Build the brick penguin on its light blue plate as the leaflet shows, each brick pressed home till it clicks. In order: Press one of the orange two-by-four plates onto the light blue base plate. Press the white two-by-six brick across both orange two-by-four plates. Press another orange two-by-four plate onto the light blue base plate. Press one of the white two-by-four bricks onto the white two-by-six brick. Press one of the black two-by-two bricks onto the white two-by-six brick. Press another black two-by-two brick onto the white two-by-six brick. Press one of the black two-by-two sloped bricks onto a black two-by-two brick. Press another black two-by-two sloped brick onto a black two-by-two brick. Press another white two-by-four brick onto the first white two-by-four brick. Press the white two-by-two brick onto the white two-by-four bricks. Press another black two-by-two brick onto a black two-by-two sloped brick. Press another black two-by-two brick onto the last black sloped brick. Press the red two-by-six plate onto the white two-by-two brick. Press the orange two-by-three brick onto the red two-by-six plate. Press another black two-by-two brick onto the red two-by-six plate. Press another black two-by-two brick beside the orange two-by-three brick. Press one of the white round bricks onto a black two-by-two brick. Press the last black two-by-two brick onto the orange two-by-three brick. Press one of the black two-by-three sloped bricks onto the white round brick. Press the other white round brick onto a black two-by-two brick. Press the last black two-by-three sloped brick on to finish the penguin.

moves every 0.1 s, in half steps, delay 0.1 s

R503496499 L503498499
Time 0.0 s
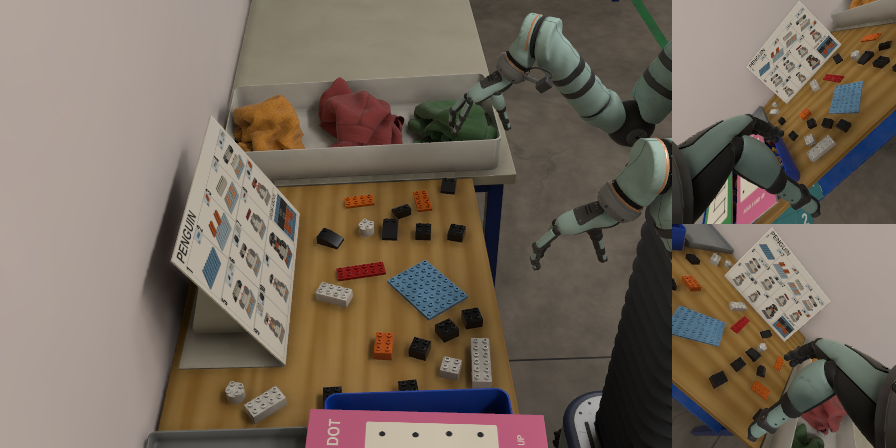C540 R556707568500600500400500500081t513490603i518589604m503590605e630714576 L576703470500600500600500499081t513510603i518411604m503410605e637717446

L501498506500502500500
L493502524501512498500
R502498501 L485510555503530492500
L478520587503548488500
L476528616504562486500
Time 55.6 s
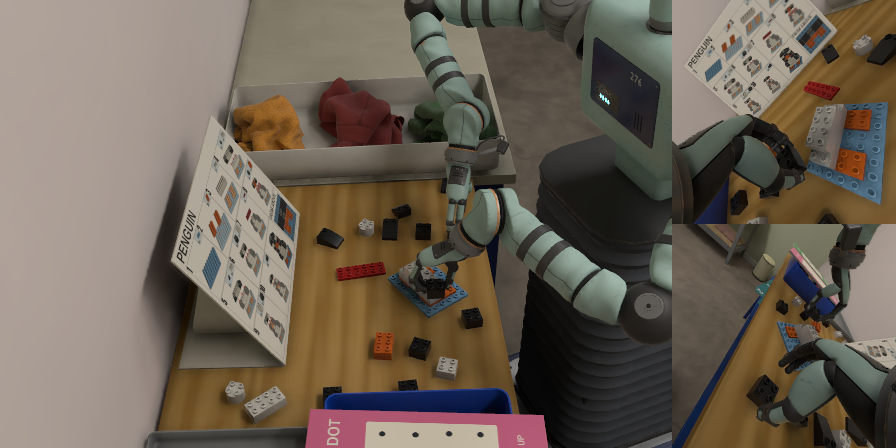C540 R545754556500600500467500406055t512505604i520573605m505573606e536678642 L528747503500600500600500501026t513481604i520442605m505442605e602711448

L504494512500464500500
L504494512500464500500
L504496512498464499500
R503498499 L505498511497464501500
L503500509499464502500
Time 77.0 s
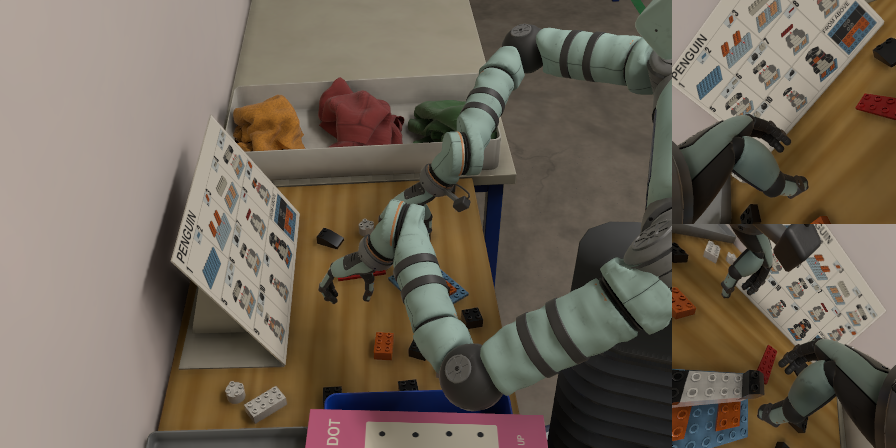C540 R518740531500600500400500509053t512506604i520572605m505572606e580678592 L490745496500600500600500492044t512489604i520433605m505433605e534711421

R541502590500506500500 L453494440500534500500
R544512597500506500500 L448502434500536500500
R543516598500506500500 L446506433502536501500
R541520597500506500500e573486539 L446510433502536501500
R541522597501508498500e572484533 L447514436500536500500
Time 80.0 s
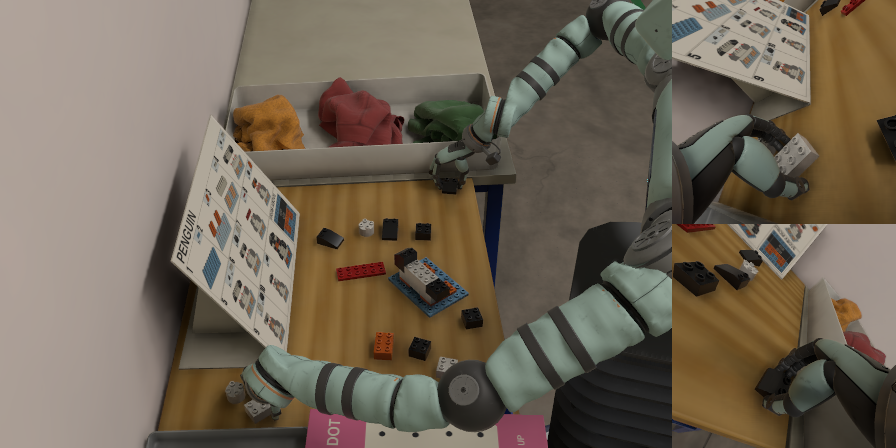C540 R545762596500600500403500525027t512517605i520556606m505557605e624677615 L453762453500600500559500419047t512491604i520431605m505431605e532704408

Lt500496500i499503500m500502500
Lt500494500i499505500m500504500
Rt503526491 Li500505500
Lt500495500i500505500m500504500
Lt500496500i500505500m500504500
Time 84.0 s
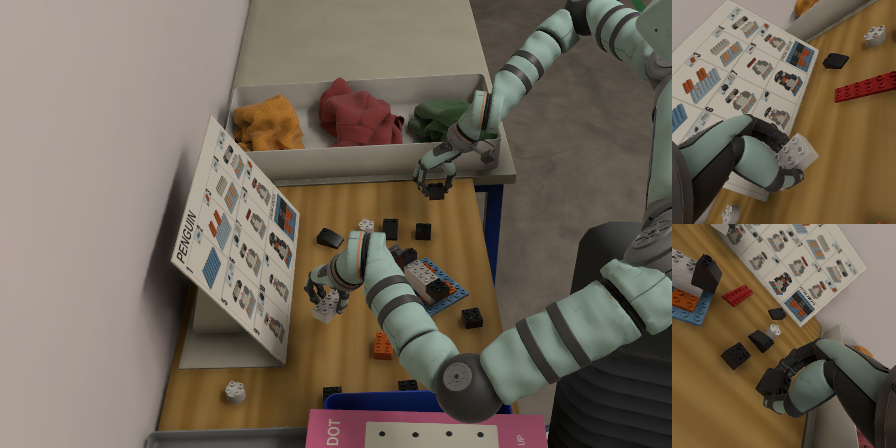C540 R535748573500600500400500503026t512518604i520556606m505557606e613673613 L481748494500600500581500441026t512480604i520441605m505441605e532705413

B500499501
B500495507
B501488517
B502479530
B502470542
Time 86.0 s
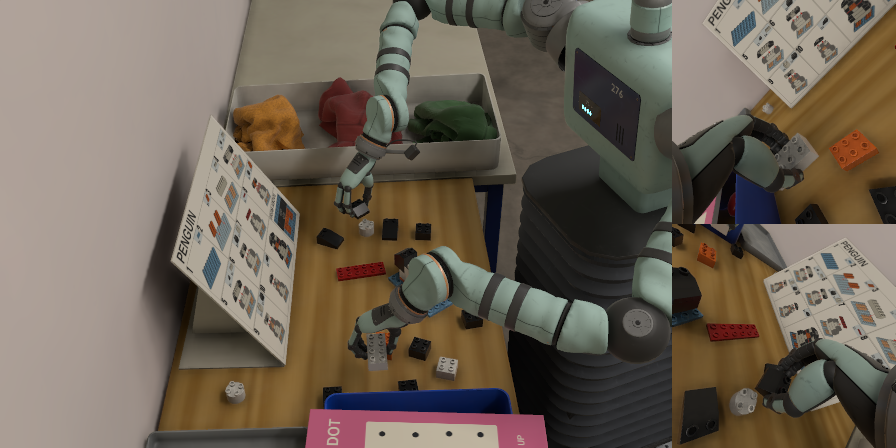C540 R493748561500600500420500440026t513518605i521556606m505557605e530673641 L501747466500600500600500504026t512480604i520441605m505441605e592705434

hold
hold
hold
hold
hold
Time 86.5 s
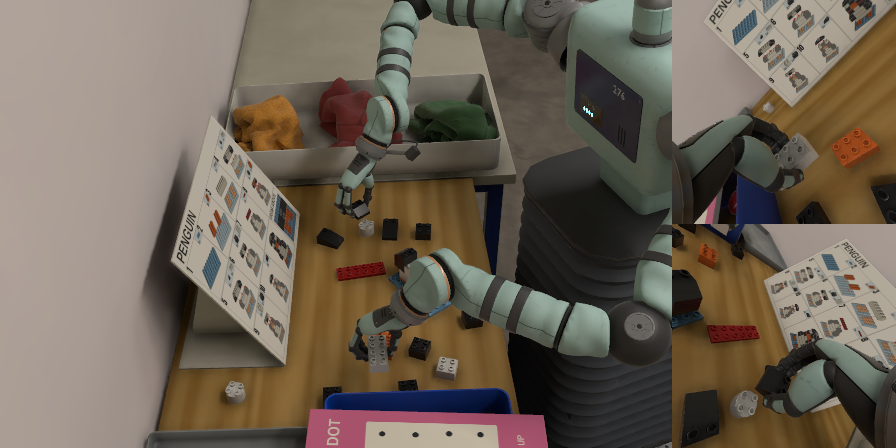C540 R494747561500600500420500440026t513518605i521556606m505557605e530672641 L501748465500600500600500504026t512480604i520441605m505441605e592705434

hold
hold
hold
L505470503500494500500
L507442512500486500500
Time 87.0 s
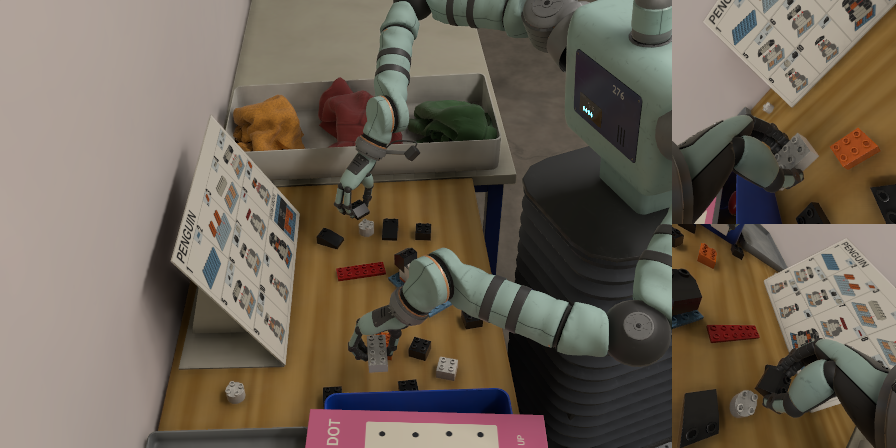C540 R494748561500600500420500440026t513518605i521556606m505557605e530673641 L501748466500600500600500504026t512480604i520441605m505441605e592705434

L517430533500482500500
L525428555500478500500
L535448577500476500500
L541472590500476500500
L545488595500476500500
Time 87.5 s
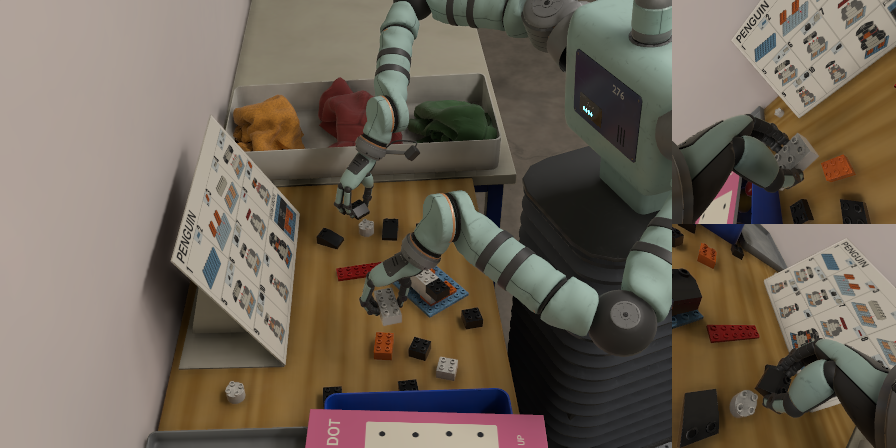C540 R494748561500600500420500440026t513518605i521556606m505557605e530672641 L506732477499600500598500522026t512480604i520441605m505441605e587702436

L545496598501476498500
L545498598501476498500
Rt502526492 L545502595498476499500
L543516591498476499500
L539530582500476500500e480524573
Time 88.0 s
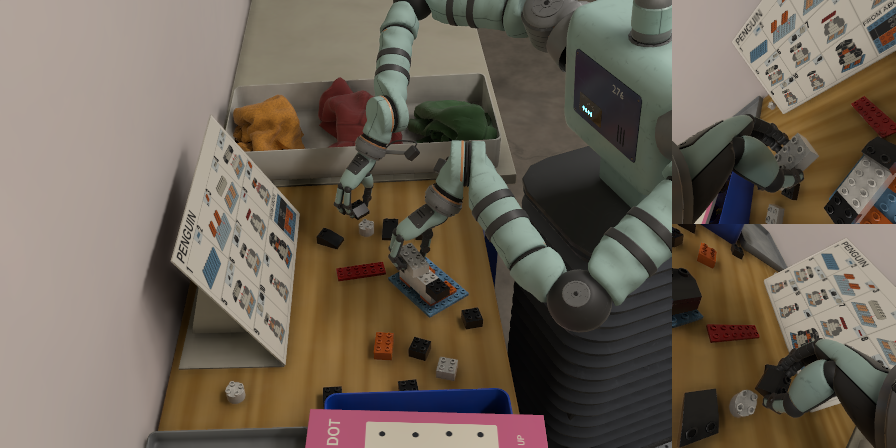C540 R494748561500600500420500440026t513518605i521556606m505557605e530673641 L519732507500600500589500546026t512480604i520441605m505441605e577708453

L528542555500480500500t503476492i498513497m500512495
L516548527501486498500
L509530508503492499500
hold
hold
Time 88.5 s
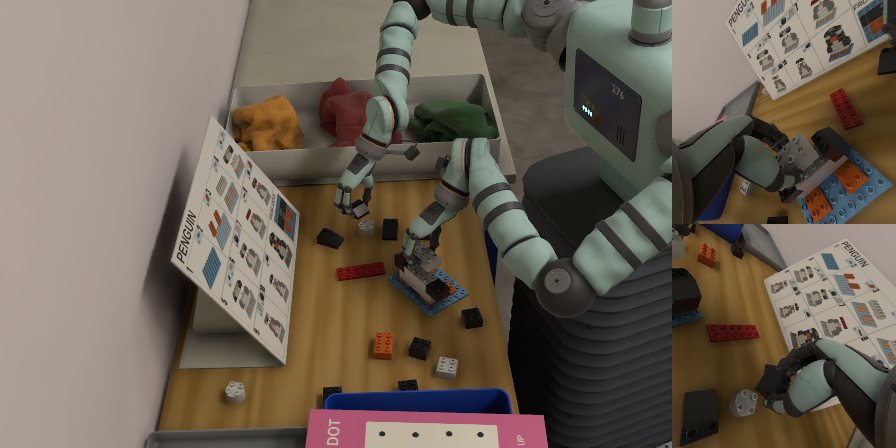C540 R494748561500600500420500440026t512518605i521556606m505557605e530673641 L524742518500600500582499558026t513480604i520441605m505441605e576714465

L501496498
hold
hold
L499498497
L498504496499502502500
L499520497
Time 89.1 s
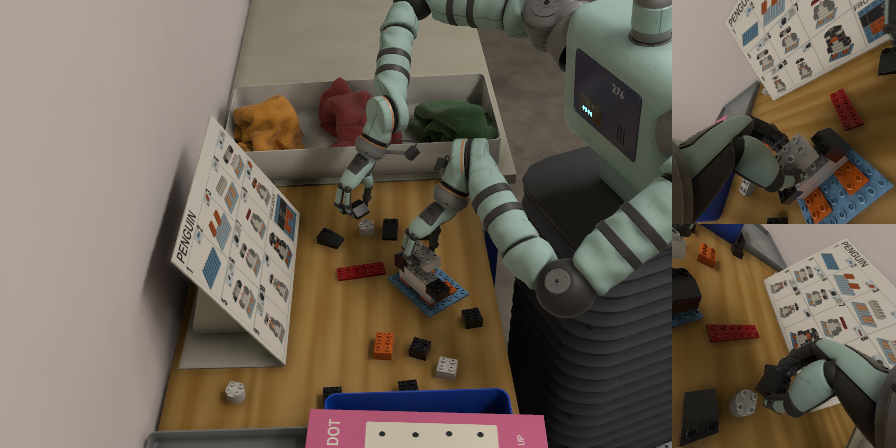C540 R494748561500600500420500440026t512518605i521556606m505557605e530673641 L524742518500600500582499558026t513480604i520441605m505441605e576714465

L500530500
L501524503
L501514503
L502508501
L503506499
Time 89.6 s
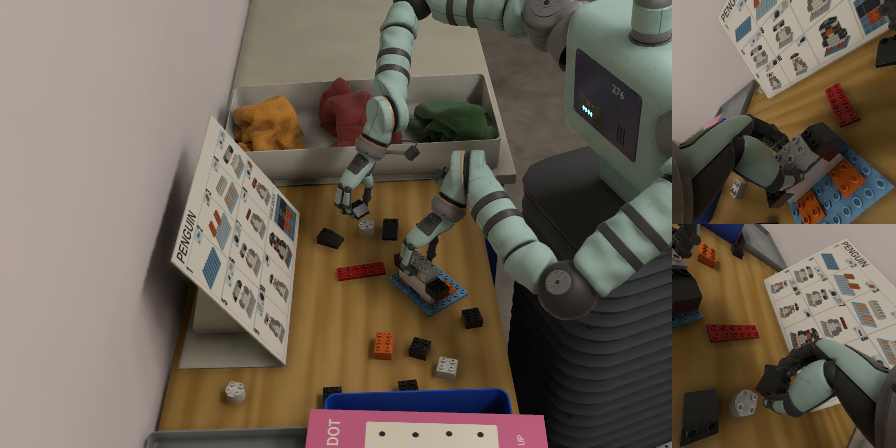C540 R494748561500600500420500440026t512518605i521556606m505557605e530673641 L523749518500600500582500557026t513480604i520441605m505441605e576715465

L504520498
L504532498
L504532498i499512497m500510497
hold
hold
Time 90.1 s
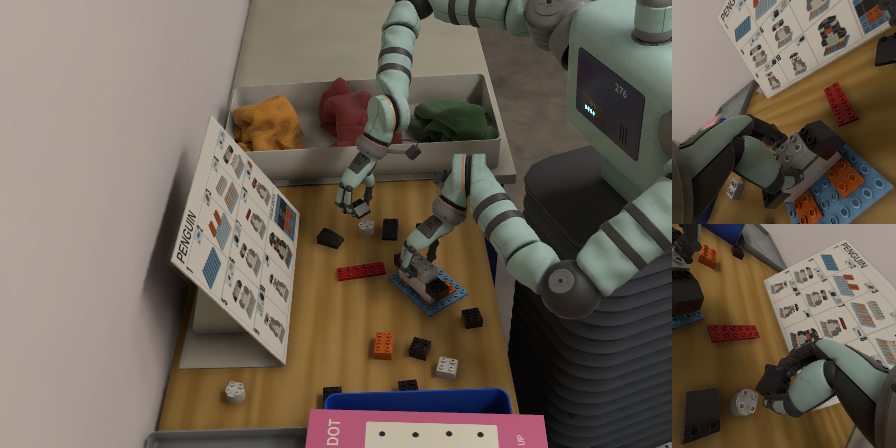C540 R494747561500600500420500440026t512518605i521556606m505557605e530673640 L523750518498600500582502557025t512480604i520442605m505442603e577715465

hold
L506500499
L506480499
L503482499e496494499
L504490501
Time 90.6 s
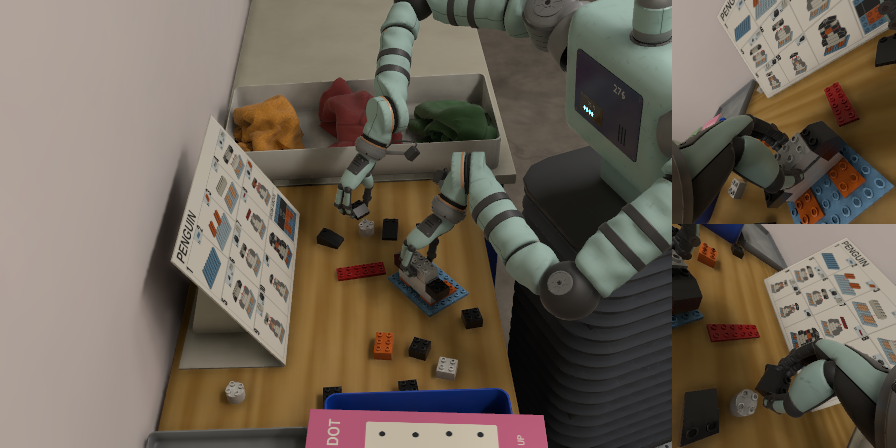C540 R493748561500600500420500440026t512518605i521556606m505557605e530673640 L523749517500600500582500557026t513480604i520441605m506441604e577715465

L507500500
L507508500
L503524499
L501534498
L503528499
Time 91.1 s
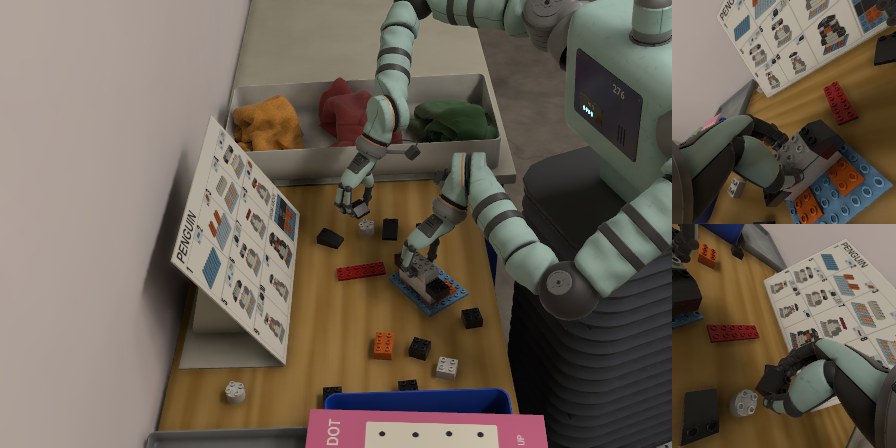C540 R494747561500600500420500440026t512518605i521556606m505557605e530672641 L523750518499600500582501557026t513480604i520441605m506441604e577715465

hold
L501522498
hold
L504518498t502481495i499509498m499508499
L504504498t501493499i500503500m500502500
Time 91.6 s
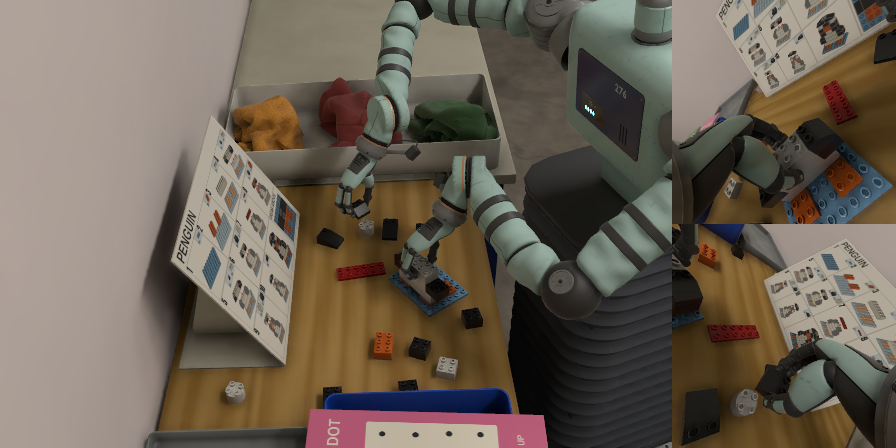C540 R494747561500600500420500440026t512518605i521556606m505557605e530673640 L523751518499600500582501557026t512480604i520442605m506442603e577715465

L503492499t500501500i500499500m500499500
L503492499t500501500i500499500m500499500
L504494498t500501500i500498500m500498500
Lt500501500i500497500m500498500
R507494497t504526492 L506490499t500505500i500494500m500494500
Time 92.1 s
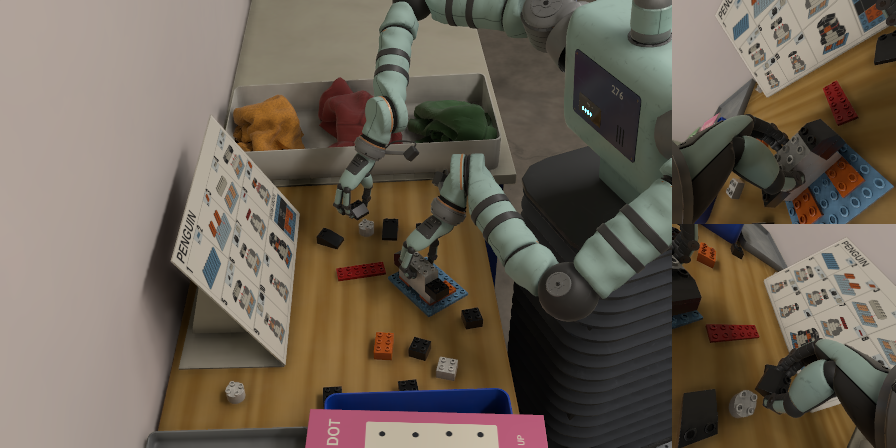C540 R493748561500600500420500440026t512518605i521556606m505557605e530673641 L523750518500600500582500557030t512483604i520440605m506440604e577716465

R513482484 L511472495t500511500i500489500m500488501e497492493
R524468468500502500500 L518456483500504500500t500511500i500489500m500489501
R538466446 L533464450500512500500
R551474428500504500500 L549484420500520500500
R554480418 L548500407500530500500
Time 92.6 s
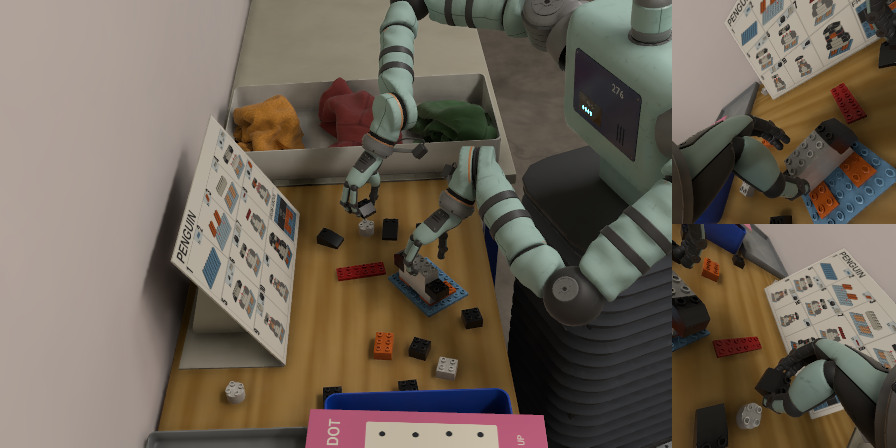C540 R497743556500600500419500441026t513518605i521556606m505557605e528672637 L526744515499600500584500555051t512492604i520429605m506429605e579715459

R556484417500502500500 L536510406501536498500
R556488420500504500500e470516420 L523514415499536497500
R557492422 L514514425498536499500
R555496421500502500500 L507514435500538500500
R555498421500504500500 L503514442500538500500
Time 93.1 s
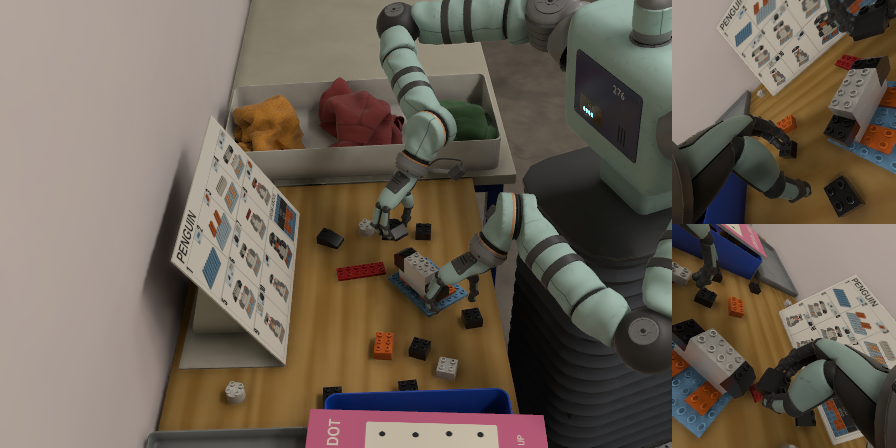C540 R512739534500600500418500443026t513518605i521556606m505557605e519677617 L535746491500600500596500527055t512495604i520427605m506427605e598706431

R557502422 L498516446500538500500
R554506426500502500500 L496516449500538500500
R545512436500502500500 L494516455502538501500
R534514453498502499500e508516441 L491516460502538501500
R520508477 L489512469500532500500
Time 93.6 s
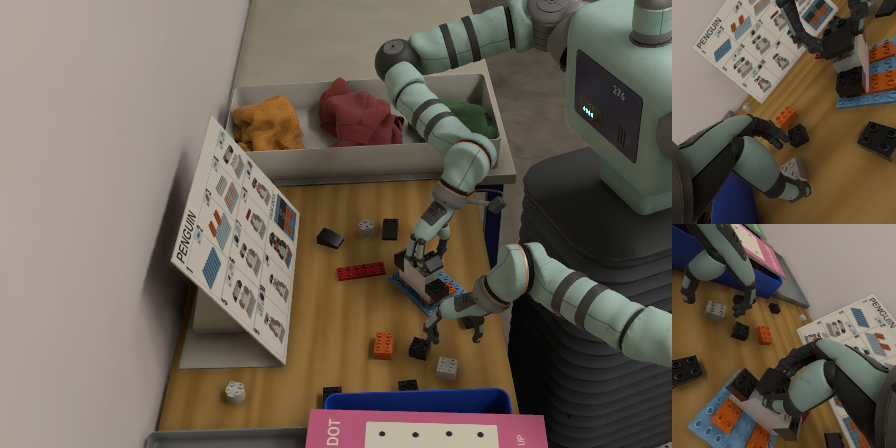C540 R527741511500600501416500446026t513518605i521556606m505557605e518684591 L534751473500600500599500487055t512495604i520427605m506427605e611696419

R507500497499500502500 L492510480500524500500
L496504492
L499498502500504500500
hold
hold
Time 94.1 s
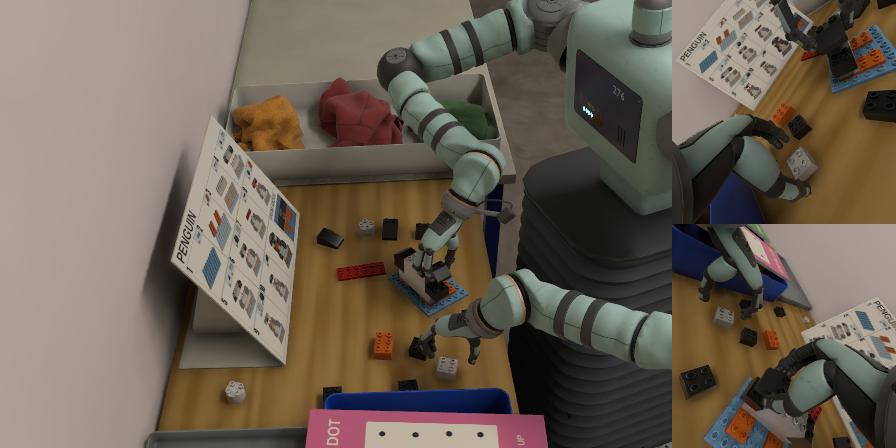C540 R530743508499600500416500446026t513518605i521556606m505557605e519685587 L532754468500600500595500469055t512495604i520427605m506427605e612692417

hold
hold
R499498504
Rt502526492m500489496
L501498506
hold
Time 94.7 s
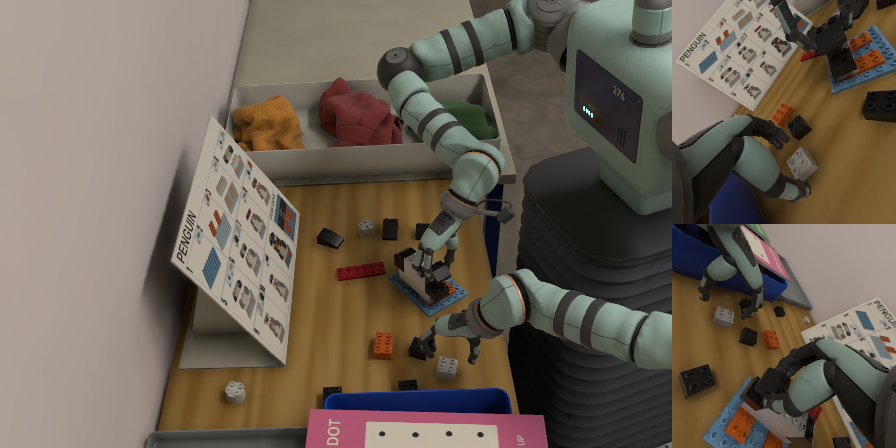C540 R529743508500600500416500446026t513518605i521556606m506557605e519685588 L532754468500600500595500469055t512495604i520427605m506427605e612692417

hold
L502496501
R501506503500502500500 L499508502500498500500t500494500i500505500m499505500
R499524504500504500500 L494528501500496500500
R497530505 L493536500i500505500m500505500
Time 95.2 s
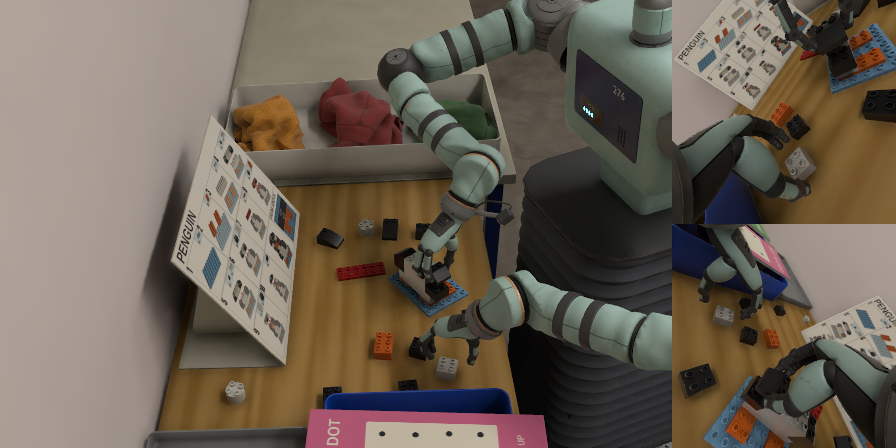C540 R529744508500600500415500447026t513518605i521556606m506557605e519685588 L532756468500600500595500470051t512492604i520429605m505429605e612693418

R498520503 L497528501t500495500i500505500m500505500
R501508503 L501516503t500496500i500505500m500505500
R502506504 L502504501t500496500i500505500m500505500
R502508504 L502498501t500496500i500505500m500505500
R501518503 Lt500496500i500505500m500505500
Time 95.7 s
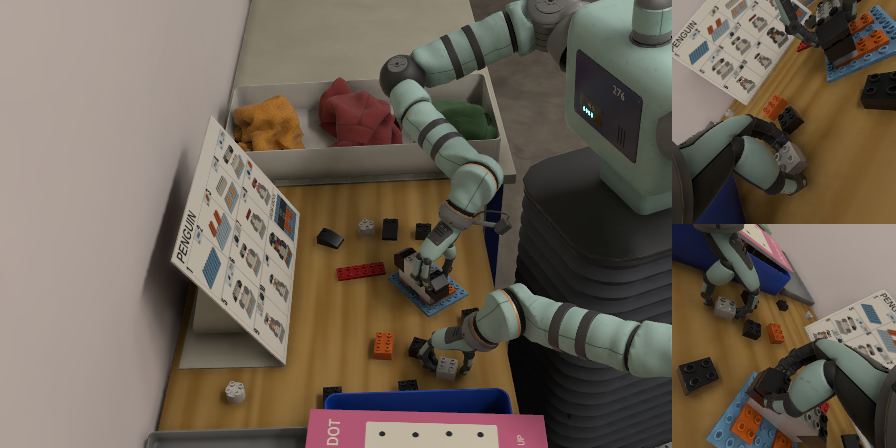C540 R529749508500600500415500448026t513518605i521556606m506557605e520689588 L531762468500600500595500470037t512486604i520436605m505437605e611697420

R501522503 Lt500496500i500505500m500505500
Lt500496500i500505500m500505500
Lt500501500i500505500m500505500
Lt500496499i499502499m500501499
Lt501485497i499505499m500505498
Lt502475493i498508497m500508496
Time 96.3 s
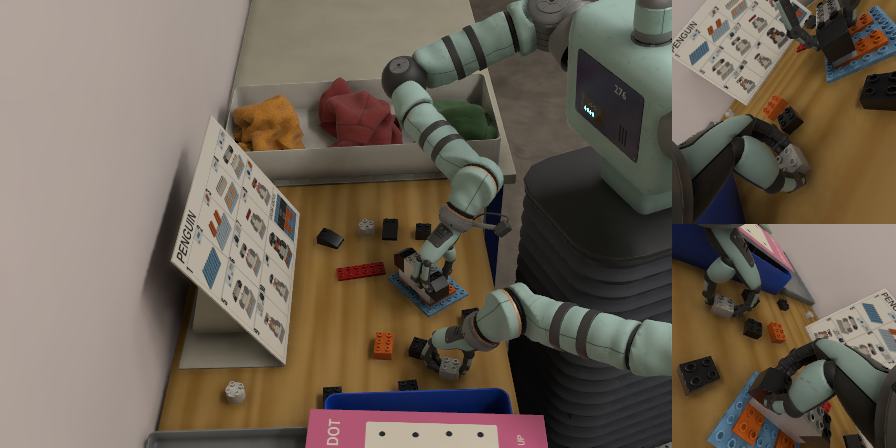C540 R529750508499600500415499448026t513518604i521556605m506556605e520690588 L531762468500600500595500470029t512484605i521443606m505443605e611697420

Lt503475492i499510497m499510496
Lt502476493i499513497m499512496
hold
L498496499
hold
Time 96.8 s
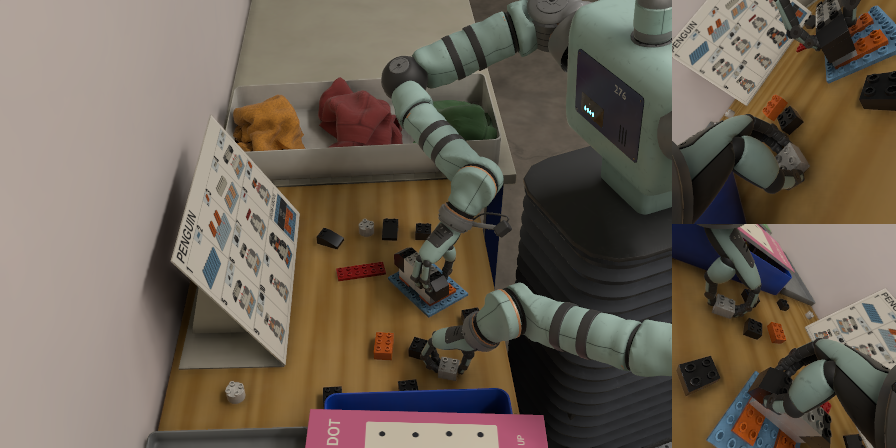C540 R529750508499600500415499448026t513518604i521555605m506556605e520690588 L531762468500600500595500470026t513481604i520442605m505442605e611697420

L497498501
hold
hold
R502504504t502520495i498490497m499492497 L497474501e494480494
R502496504t500507499i499497499m500497499 L494448498
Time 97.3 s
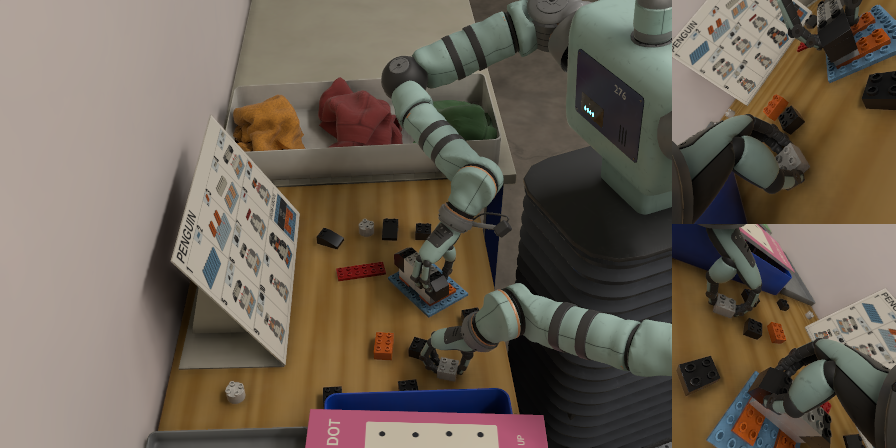C540 R529750508499600500415499448026t513518604i521555605m506556605e520690588 L531762468500600500595500470026t512481604i521443606m505442605e611697420

R502494504t500499500i500501500m500500499 L486430496
Rt500499500m500501500 L477418494
Rt500498500i500501500m500501500 L474412492
R501492503t500498500i500502500m500502500 L472412491
R502472501500498500500t500495500i500507500m500506500 L469414492
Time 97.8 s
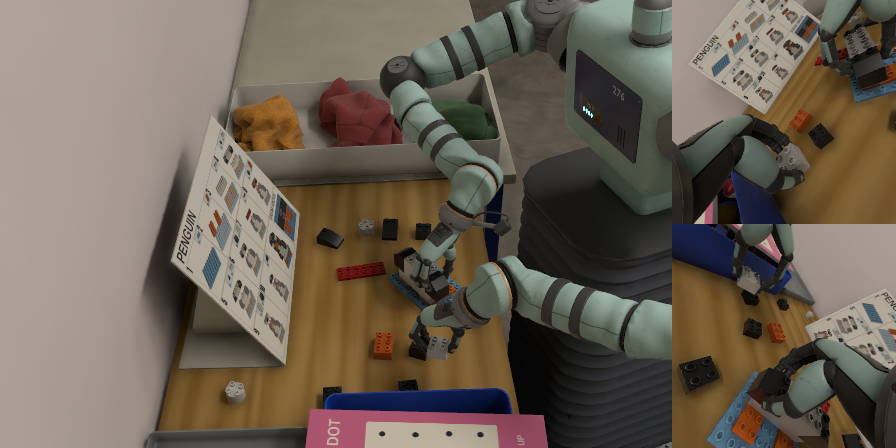C540 R529750508500600501415500448030t512515605i521558606m506558605e520690588 L526743466500600500596500470026t512481604i521443606m505442605e607685417

R499450497500492500500t500491500i500512500m500511500 L468414491
R494438477500482500500t500491500i500514500m499513501 L466416489
R487436455500472500500m499509500e492454483 L465420488
R480454436498468499500t500497500i499505500m499505500e498466470 L466436489
R477478422498468499500 L472454491
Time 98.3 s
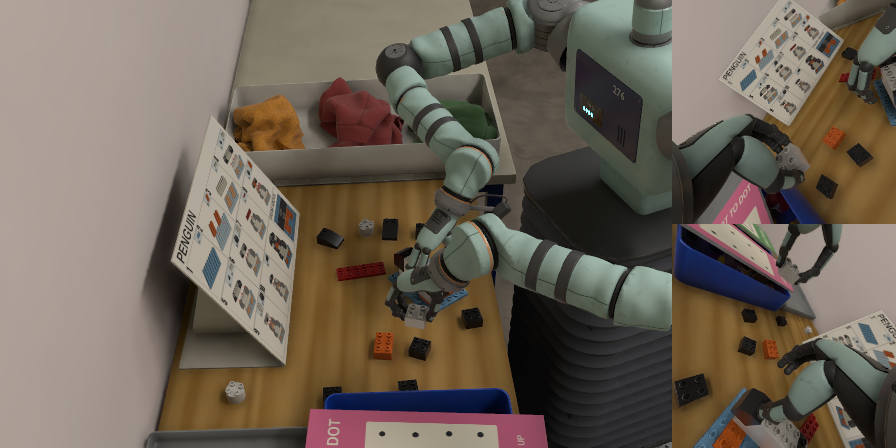C540 R527737503500600501422500437053t512506605i521572606m506571606e518681587 L516720462500600500595500470026t512481604i521443606m505442605e602673417

R477506420500466500500 L483476496
R478530425500466500500 L496492499
R483556443497466501500
R488572463497468501500
R495570482497474501500
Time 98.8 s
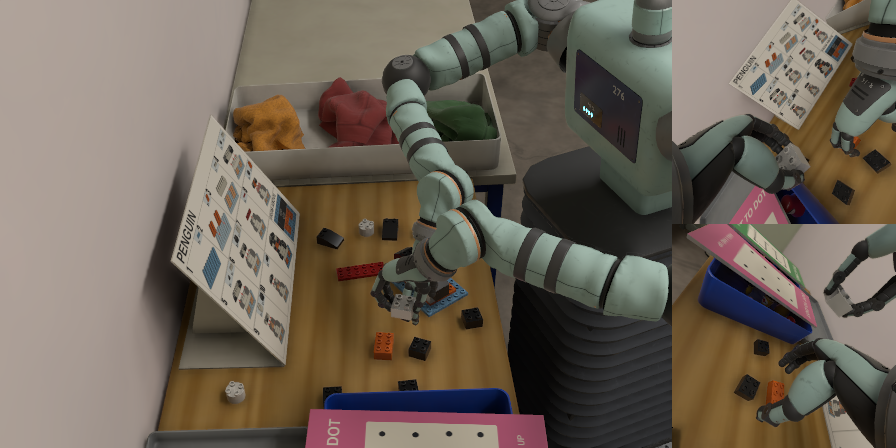C540 R521742483500600501446501416056t512505605i520573606m505573605e522684575 L512714461500600501596500470026t512481604i521443606m505442605e599670418

R501558496497480501500
R502532501497488501500
hold
hold
R502498504
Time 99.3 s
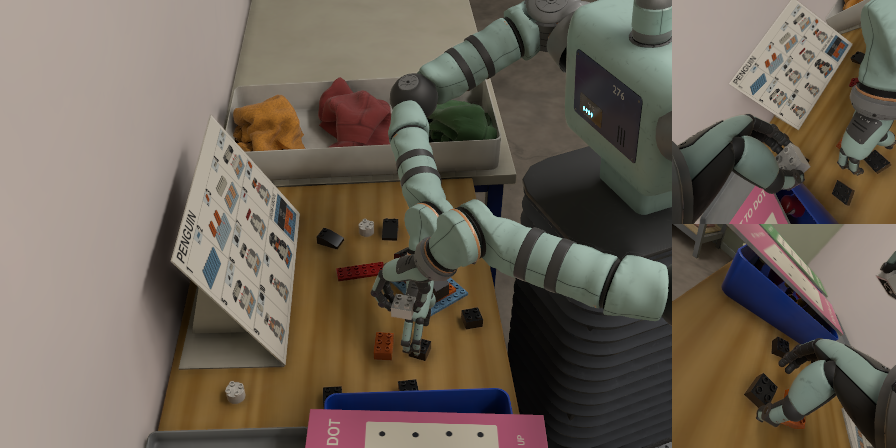C540 R520754480500600500460500408056t512505605i520573606m505573605e525691573 L512714461500600500596500470026t512481604i521443606m505442605e599670418

hold
L501496503
hold
L502496504
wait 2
R502518501t500502500i500499500m500497500
R502536501t500504500i500496500m500495500
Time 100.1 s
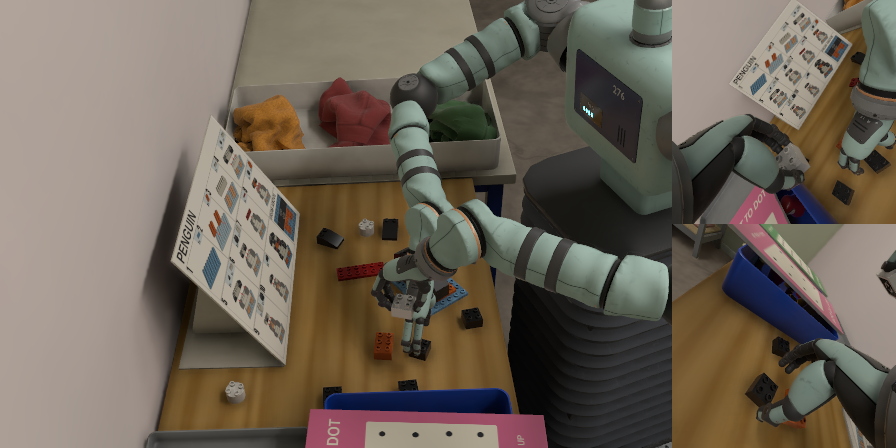C540 R520754480500600500460500408056t512505605i520573606m505573605e525691573 L512714461500600500596500470026t512481604i521443606m505442605e599670418

R503534502m500495500
R502524504t500503500m500495500
R501510503t500504500i500496500m500495500
Ri500496500m500495500
Rt500504500i500496500m500495500
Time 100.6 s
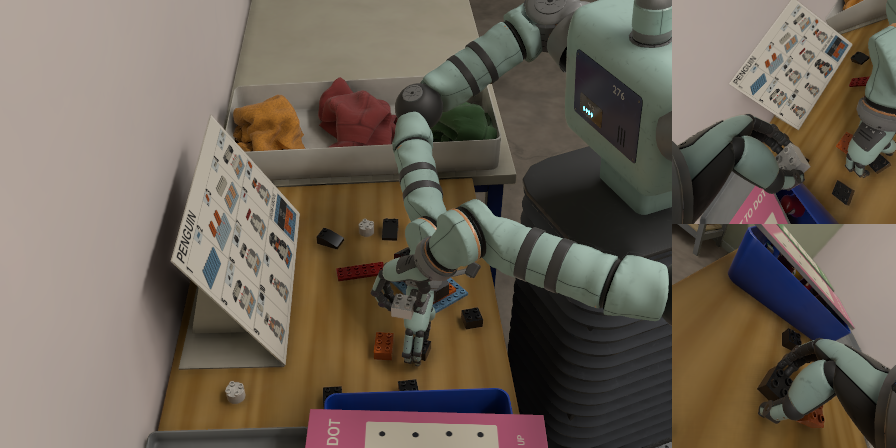C540 R520762480500600500460500408045t512510605i520568606m505565605e527696572 L512714461500600500596500470026t512481604i521443606m505442605e599670418

Rt500504500i500495500m500495500
Rt500504500i500495500m500495500
Rt500504500i500494500m500495500
Rt500505500i500494500m500495500
Rt500505500i500494500m500495500
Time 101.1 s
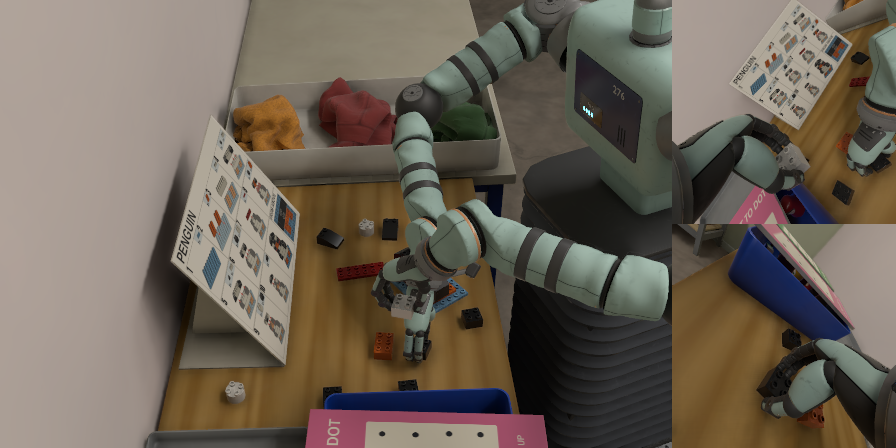C540 R520762480500600500460500408033t512514605i520562606m505559605e527696572 L512714461500600500596500470026t512481604i521443606m505442605e599670418

Rt500501500i500494500m500499500
hold
R499494504t501511498i500495499m500495498 L501494506500498500500
R496474509t502522494i499492497m500491496 L497482512500494500500
R488456521t503528491i498489496m499488495 L492472526499488502500t503476493i498513496m500511496
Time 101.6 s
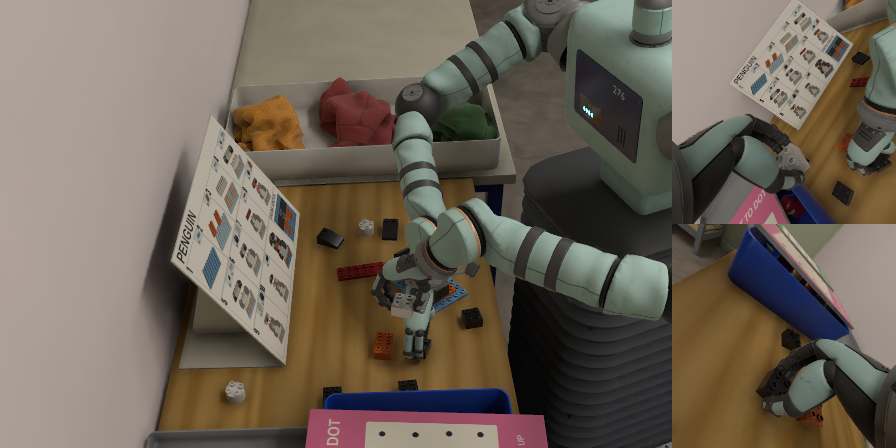C540 R520761480500600500460500408028t512516605i520556606m505556605e527696572 L512714461500600501596500472026t512481604i521443606m505442605e599670418

R468454544i498488496e472462539 L487486552497480501500
R451458566t502526492i498487496m499487495 L485508577498472499500
R443466578 L488524586500468500500
R441472578 L496530586500466500500
R441478578 L505534583502466501500
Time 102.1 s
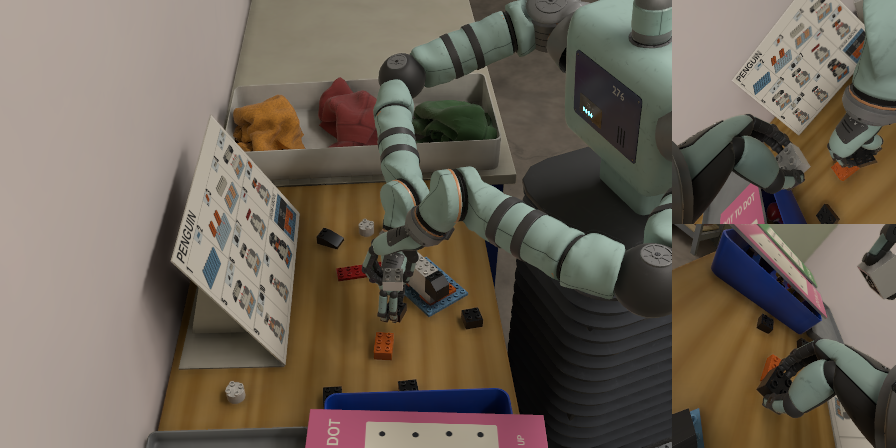C540 R508751495500600499460499408026t513518604i519557606m505556605e520687586 L508716478500600500600500495026t512481604i520443605m506442605e588670425

R442482579 L510538579501466503500
R442484579 L515540578500468500500
R441488578 L521540577500468500500
R441494578 L527540575500466500500
R443500578 L532542572500466500500
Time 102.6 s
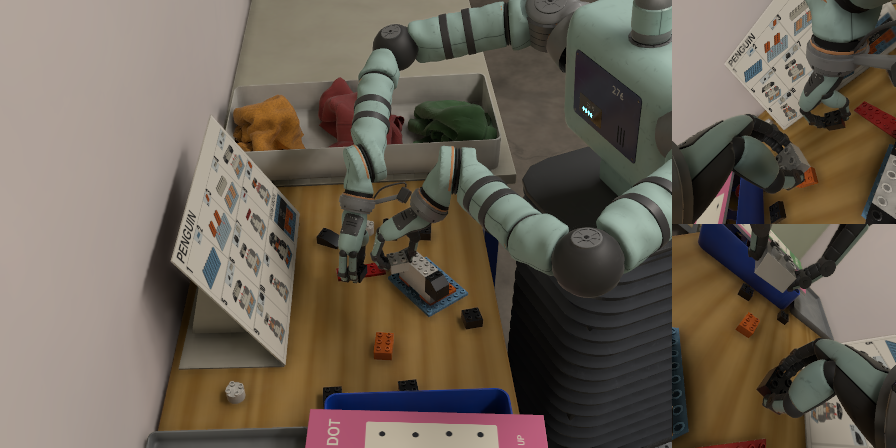C540 R491747517500600499460499408026t513518604i519557606m505556605e518681605 L512727500500600500596500527026t512481604i520443605m506442605e573675439

R452506564 L537542568502468501500
R464510546502500501500 L540540563502468501500
R483506525 L537534549500472500500
R498500506 L533526534500478500500
L522512517
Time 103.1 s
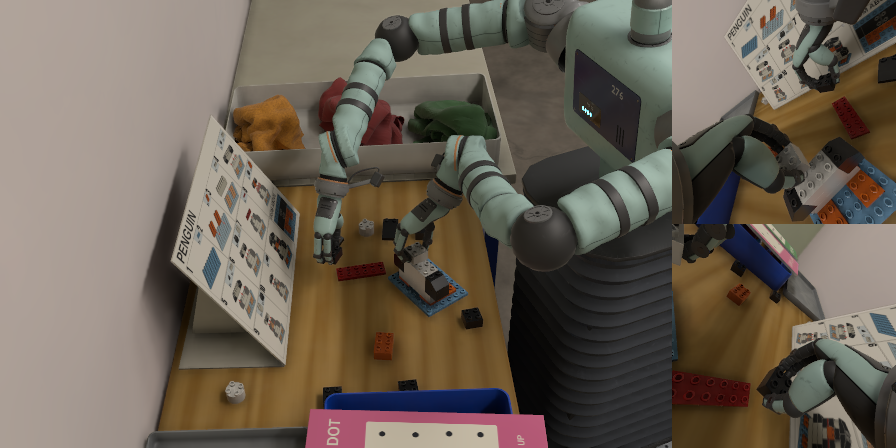C540 R481749530500600500460500408026t513518604i519557606m505556605e519681614 L521739517500600499585501553026t512481604i520443605m506442605e563681458

L509502504
hold
hold
R503496499
Rt501525492
R504496498
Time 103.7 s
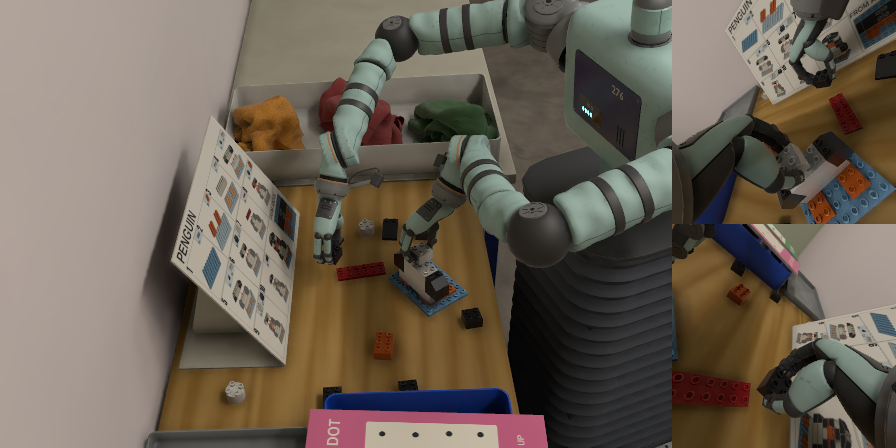C540 R481750530500600500460500408026t513518604i519557606m505556605e519681614 L523740518500600500583500555026t512481604i520443605m506442605e562682461

R505496496 L504498498
L505498496500498500500
hold
L503496499
R503496499
L502500501
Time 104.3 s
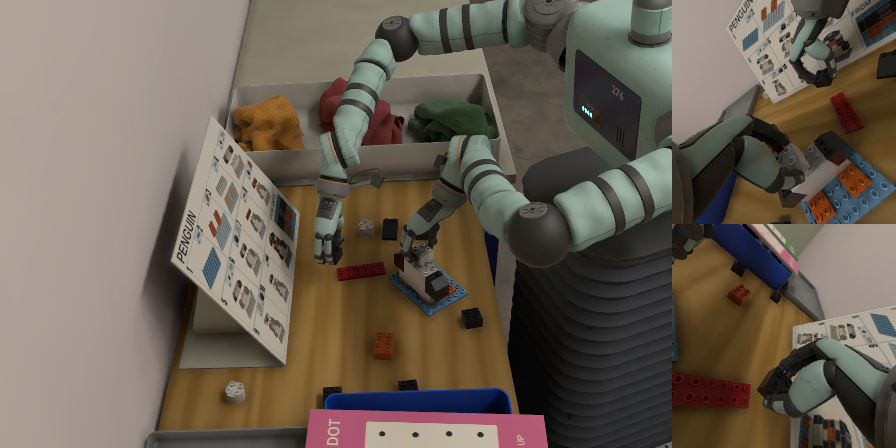C540 R481749529500600500460500408026t512518604i519557606m505556605e519681614 L523740518500600500583500556026t512481604i520443605m506442605e562681461

L500508500
L500512500500498500500
L501512498
L503508499
L503506499
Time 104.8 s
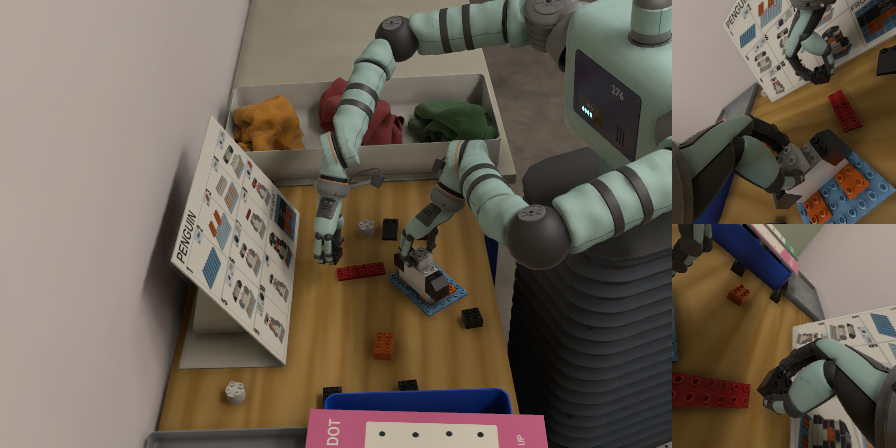C540 R481749529500600500460500408026t512518604i519557606m505556605e519681614 L522743518500600499582500557026t512481604i520443605m506442605e562683461

L503508499
L504516498
L504518498
hold
hold
